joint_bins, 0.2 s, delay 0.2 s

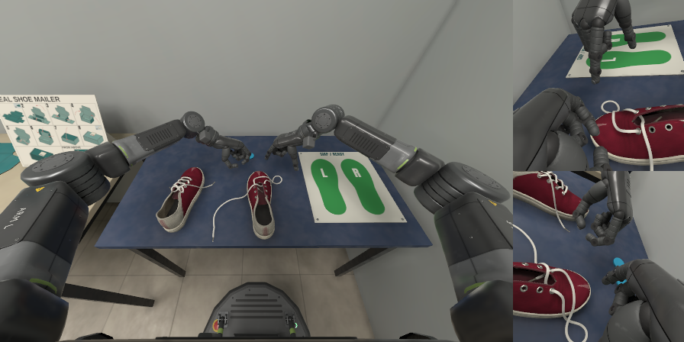R joints 75 36 -72 85 90 -62 -17, 536 -90 149, -8 3 -100, 47 88 -1, 71, tips 15 -12 123, 15 106 123, 6 43 75, -10 40 66, -21 39 59. L joints 80 31 -86 68 123 -57 -32, 538 61 125, -33 -26 -91, -49 87 -7, 6, tips 17 -32 106, 18 -62 108, 6 -43 74, -10 -40 66, -21 -39 60. Torso joints 275. Base. Head 0 46. Camera 101 0 602, 66 0 -76, 0 -100 0

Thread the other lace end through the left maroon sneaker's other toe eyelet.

128 128 128 128 128 128 128 189 128 128 128 128 128 128 128 128 128 128 128 128 128 128 128 115 116 134 112 136 123 122 15 128 128 128 128 128 128 128 128 128 128 128 128 128 128 128 128 128 128 128 128 128
